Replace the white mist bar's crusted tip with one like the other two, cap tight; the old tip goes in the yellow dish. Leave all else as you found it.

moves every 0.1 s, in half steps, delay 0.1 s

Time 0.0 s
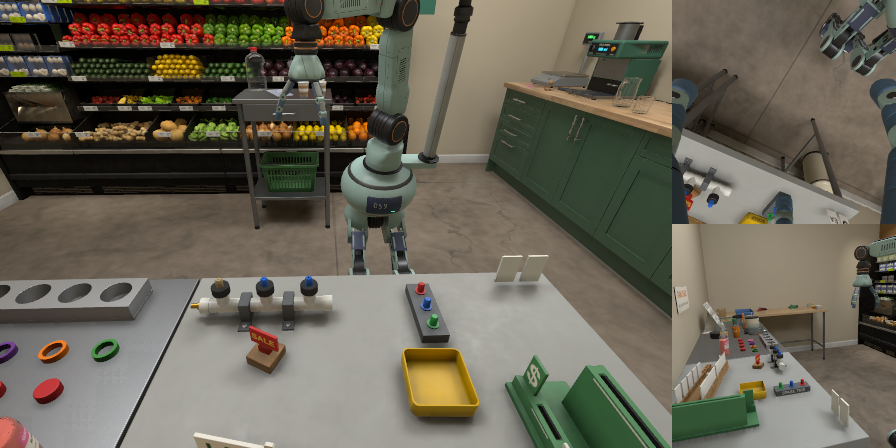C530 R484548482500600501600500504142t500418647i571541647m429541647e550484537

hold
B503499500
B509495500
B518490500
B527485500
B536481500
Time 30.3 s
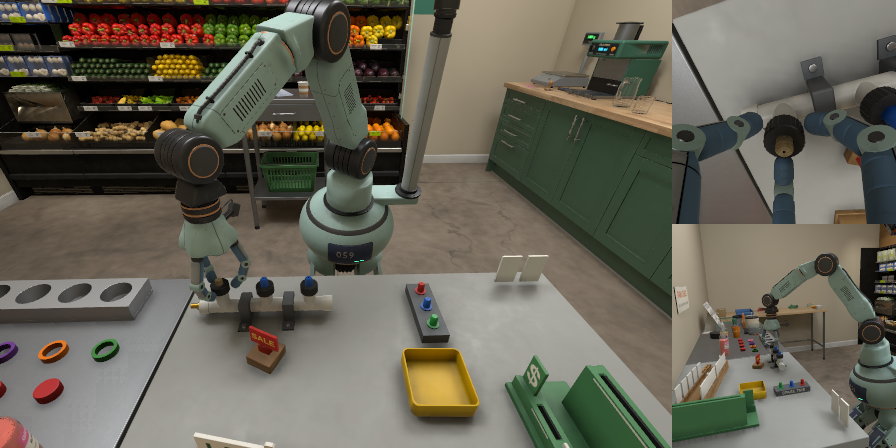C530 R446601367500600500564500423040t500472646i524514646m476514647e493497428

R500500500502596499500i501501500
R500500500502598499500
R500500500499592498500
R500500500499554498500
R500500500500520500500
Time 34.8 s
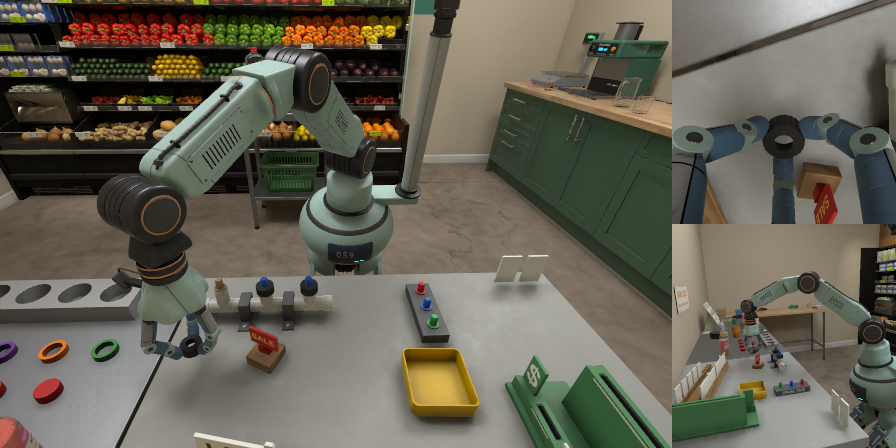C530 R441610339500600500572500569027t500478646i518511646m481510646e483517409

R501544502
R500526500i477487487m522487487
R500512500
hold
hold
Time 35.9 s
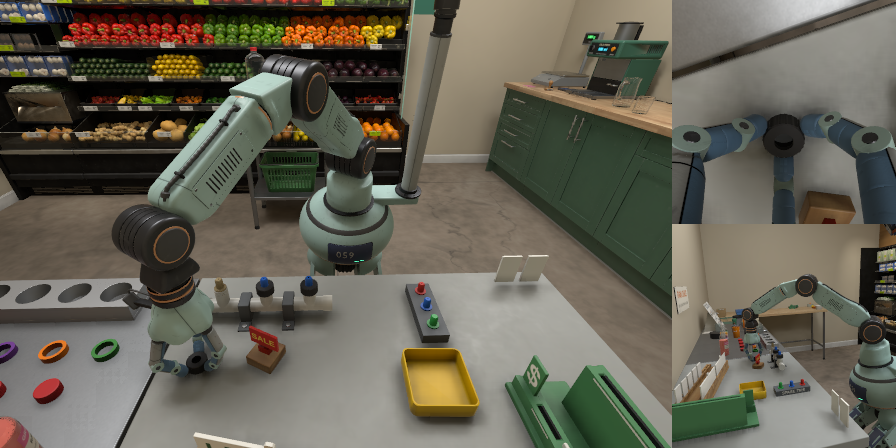C530 R441618339500600500572500569032t500475646i521512646m480511646e482520407

R500456500t500494500i505503500m494504500
R500430500t500497500m496503500
R500410503500504500500
R501400512500508500500
R504404525502510499500
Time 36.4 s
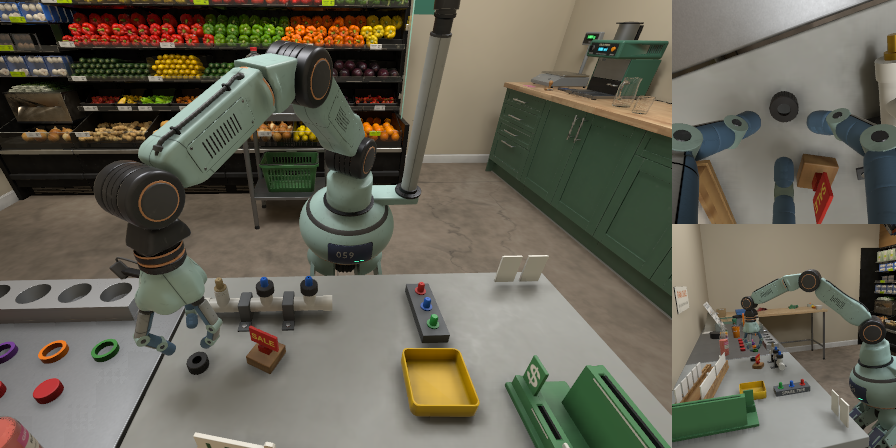C530 R441600340500600499574500567044t500470646i526515646m474515646e484515411

R509430557502512499500
R514460586501512502500
R515482597501508502500
R516496594502504499500
R510512568502502499500
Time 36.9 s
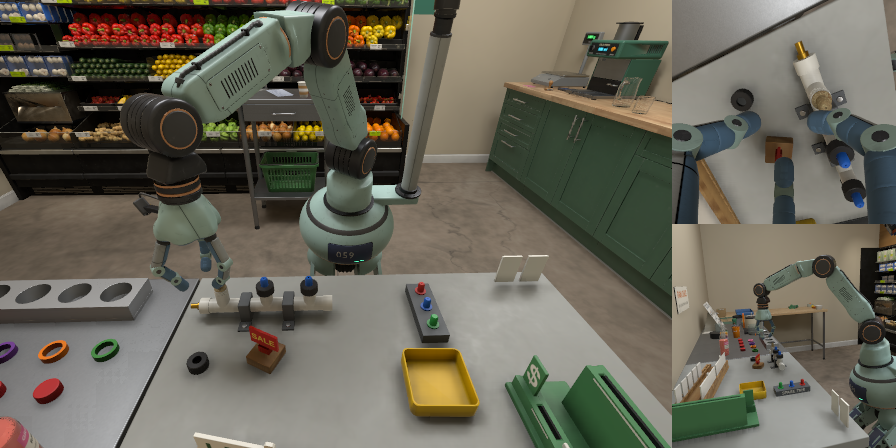C530 R445587359499600499580501560044t500470646i526515646m474515646e492499425

R508522542
R503518520
hold
hold
hold
R500512500t500504500i496498500m504498500
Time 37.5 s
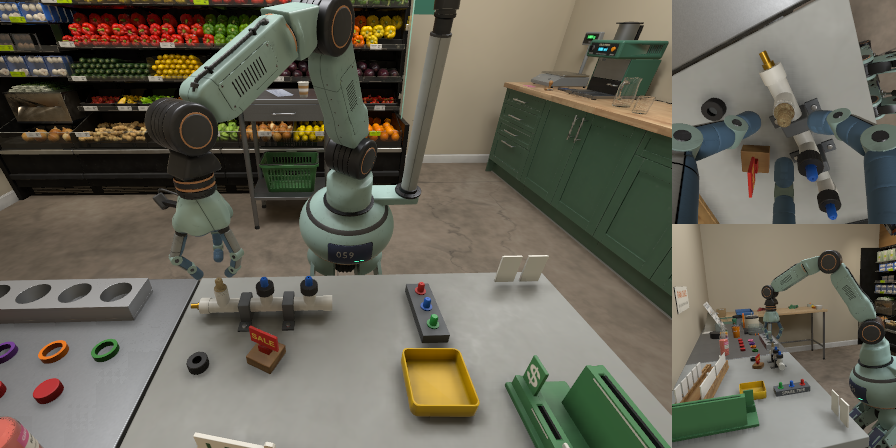C530 R446590368500600500580500560044t500470646i526515646m474515646e495495431

R500526500
R500534500i496498500m504498500
R500534500t500504500i496498500m504498500
R500526500t500503499i495497498m505497498
R500518500t500502500i498499500m502499500
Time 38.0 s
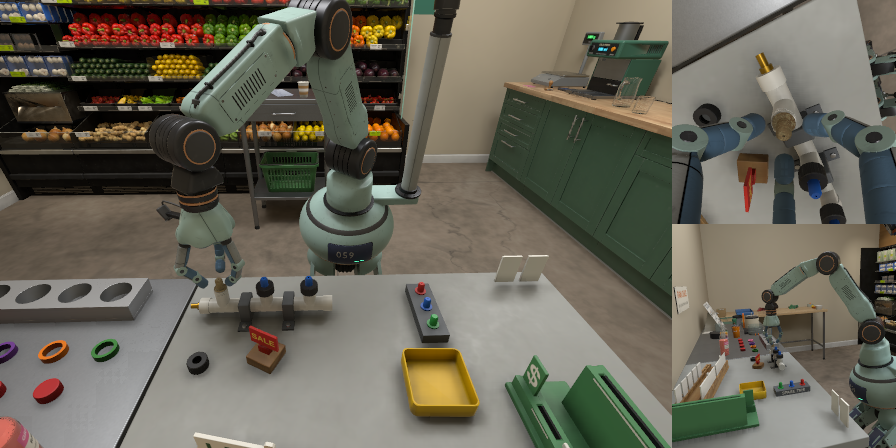C530 R446597368500600500580500560035t500474646i522513646m478513646e493496429

Rt500505498i493496497m507496497
R500502500t500500501i501500501m499500501
Rt500504499i494496498m506496498
Rt500497502i503502502m497501502
Rt500503501i498499501m502499501
Ri499499502
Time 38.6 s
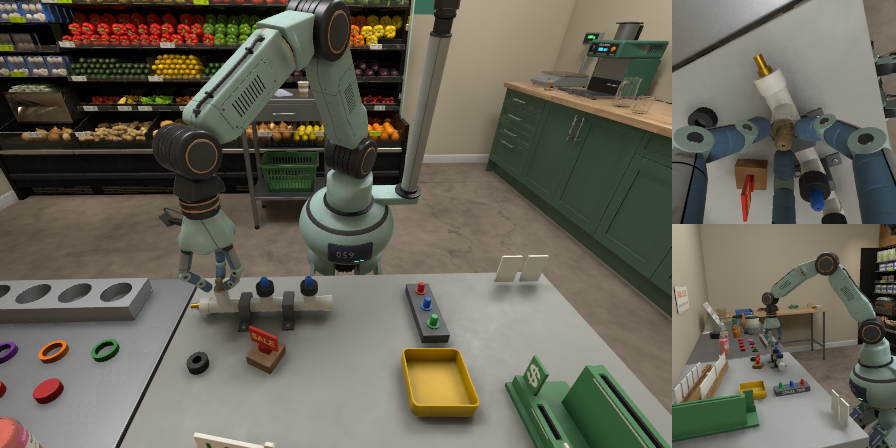C530 R446599368500600500580500560024t500478646i517510645m483510645e493497429

Rt500504501i497498501m503498501
Rt500505500i496498500m504498500
Rt500505500i495497500m504498500
Rt500506500i495497500m504498500
Rt500505500i495497500m504498500
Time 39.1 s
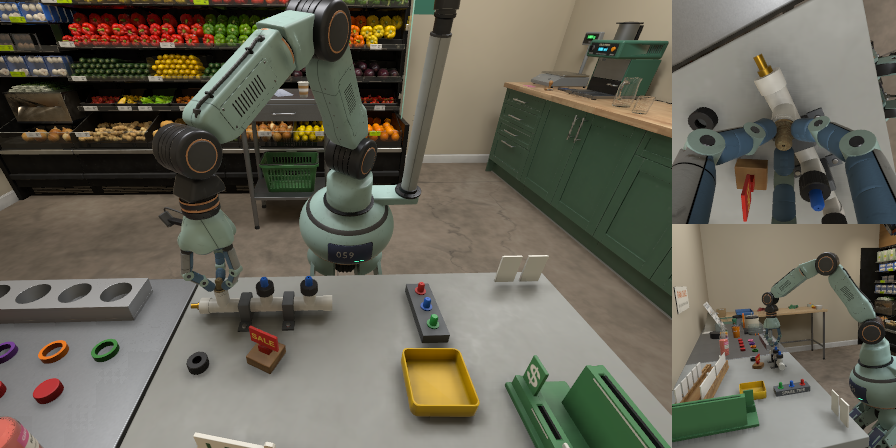C530 R446599368500600500580500560014t500485647i513507647m487508646e493497429

Rt500505500i495497500m504497500
Rt500504498i495497497m504497498
Rt500508495i489494492m510494493
Rt500513492i483491488m516491489
Ri484490489m516491489
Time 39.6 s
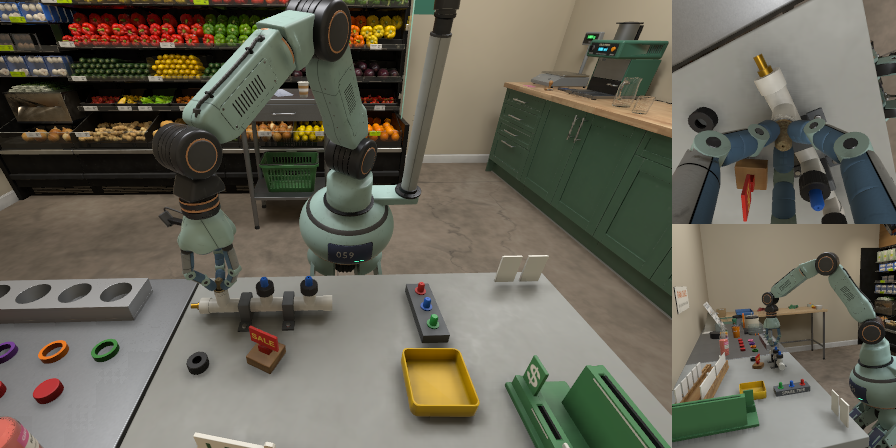C530 R446599368500600500580500560009t500488647i510506646m488506646e493497429

R500498500m516492490
R500490500
R500480500
R500464500
R504450499
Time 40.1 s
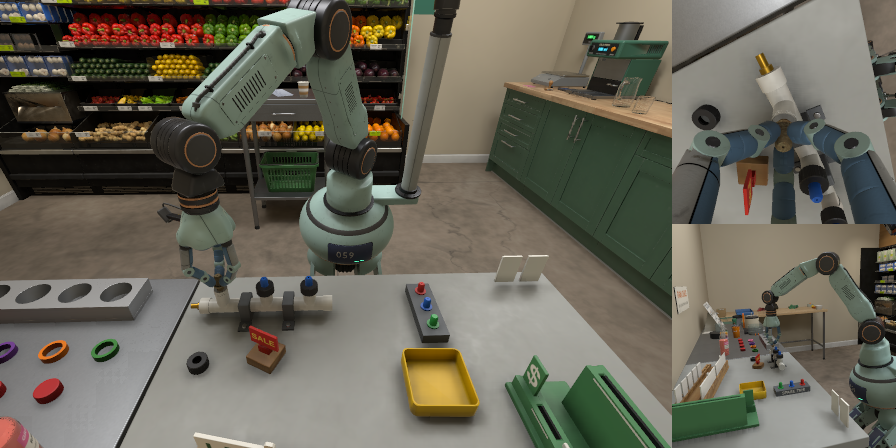C530 R446594367500600500580500560008t500488646i510506646m489506646e494496430

R524440492
R548436480
R573458470500496500500
R591482464500490500500
R598496464502484499500
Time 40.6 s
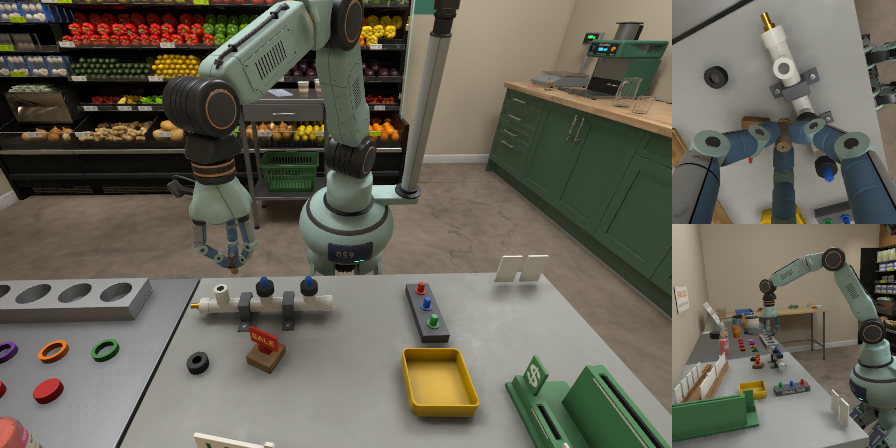C530 R461582362499600500578501563008t500488646i510506646m489506646e501492434

R600500462500480497500
R599502461499476498500
R597502462499474498500
R598500464499474498500
R600500462500474500500
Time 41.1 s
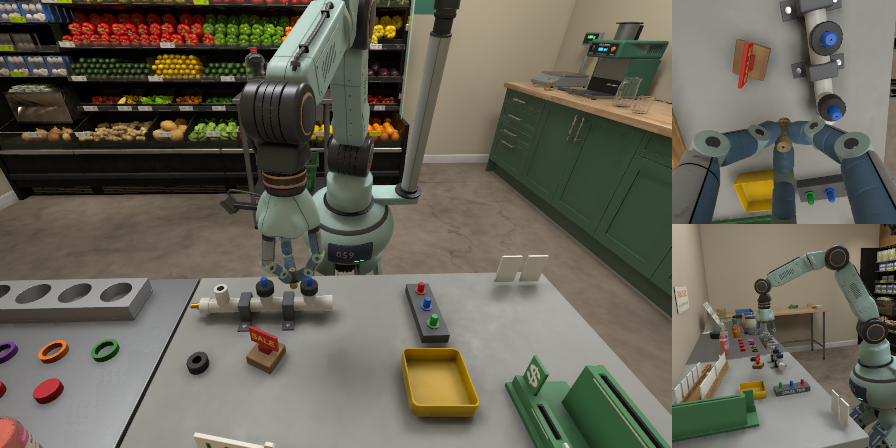C530 R485582352500600500564500577008t500488646i510506646m489506646e507492432

R600500462500474500500
R600500462500474497500
R597500462500474497500
R597500462499474498500
R600500462499474498500
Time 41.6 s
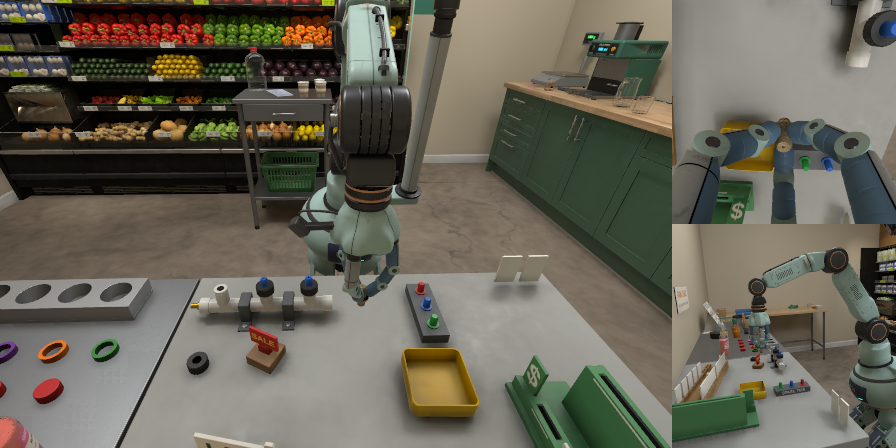C530 R513582342499600500542500591008t500488646i510506646m489506646e514496426

R598502464499476498500
R594512464499480498500
R590526465500484500500
R567550473500492500500
R546570481500496497500
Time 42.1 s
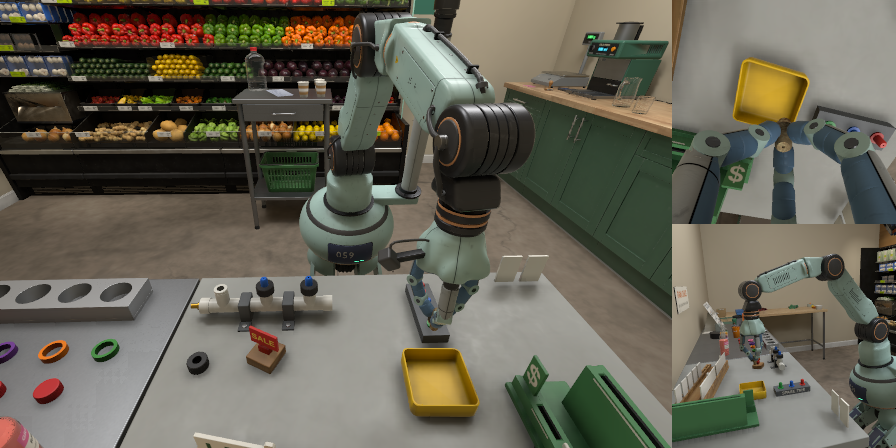C530 R540588332499600500524500597008t500488646i510506646m489506646e524505414

R523566490i486490491m516493491
R506550498
R500526503
hold
hold
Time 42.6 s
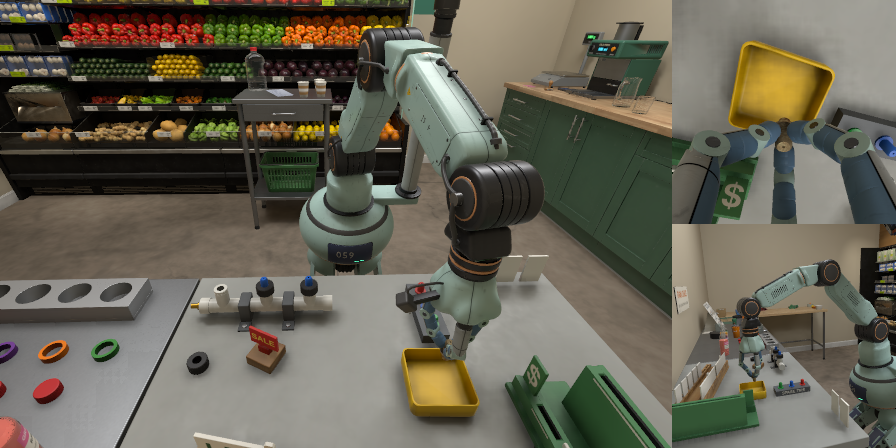C530 R543599331500600500523499597008t500488646i510506646m489506646e525509410

R496510495
R494522492
R493528495
R496532498
R499540498
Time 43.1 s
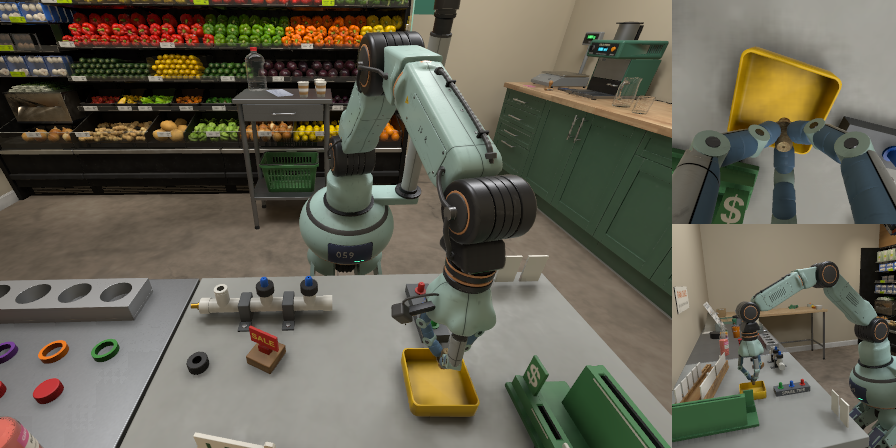C530 R542604329500600500523500597008t500488646i510506646m489506646e525510409

R500544500
R500534500498500501500
R500522500
R500512500
hold
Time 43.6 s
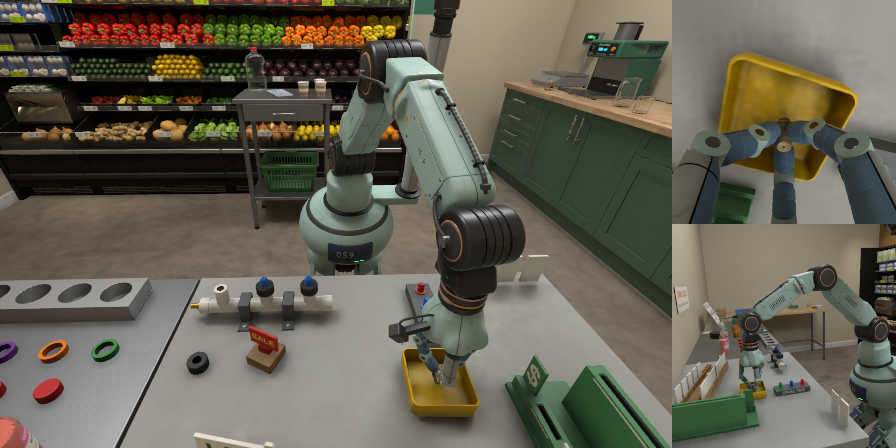C530 R542613329500600500523500597008t500488646i510506646m489506646e526513406

hold
R500498500t500509495i489492493m512494493
Rt500503499i496497498m504498498
R500496500t500499500i501501500m499501500
R500492500t500497500i503502500m497502500
